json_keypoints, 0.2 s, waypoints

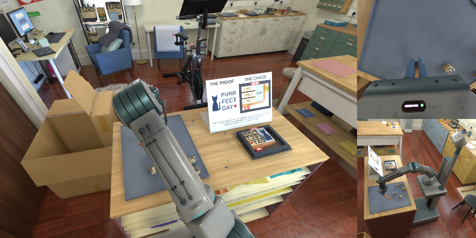R 642 76 73, -1 0 -100, -79 -61 1, 9. Base. Camera 4 127 719, 72 -21 -67, -29 -96 0
{"arm": {"points": [642.8, 76.6, 192.5, 653.3, 85.2, 72.5, 630.8, 67.7, 72.6]}, "base": [0.0, 0.0, 0.000]}

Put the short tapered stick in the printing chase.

{"arm": {"points": [625.7, 19.0, 192.5, 634.0, 23.1, 72.5, 615.8, 14.8, 72.6]}, "base": [0.8, 0.0, 0.000]}
